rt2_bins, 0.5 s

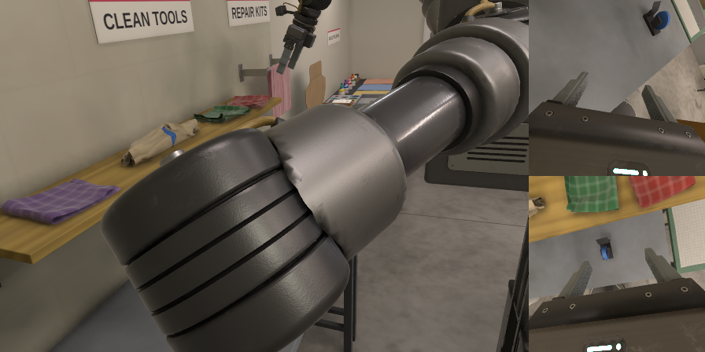R 539 -365 486, 44 1 -90, 2 -100 0, 89. L 444 262 208, 34 -67 -66, -68 -66 32, 90. Base. Camera 128 759 637, 38 -84 -38, -92 -38 -8

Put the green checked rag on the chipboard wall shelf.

1 128 128 128 128 128 128 49 128 128 128 128 128 128 47 128 128 128
